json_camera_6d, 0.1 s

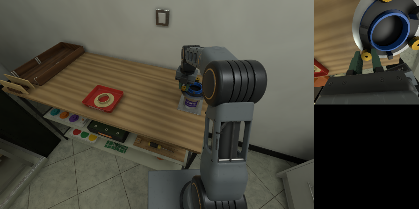R 144 -96 734, 1 63 78, 91 32 -27, 25. Base. Head -2 50. Camera 661, 0 -64 -77
{"arm": {"position": [0.144, -0.096, 0.734], "rotation": [0.420, -0.707, 0.569, 0.908, 0.323, -0.269], "gripper": 0.025}, "base": [0.000, 0.000, 0.000], "head": [-0.035, 0.873]}

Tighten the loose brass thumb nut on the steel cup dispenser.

{"arm": {"position": [0.143, -0.096, 0.735], "rotation": [0.820, -0.451, 0.353, 0.573, 0.637, -0.517], "gripper": 0.016}, "base": [0.000, 0.000, 0.000], "head": [-0.032, 0.873]}
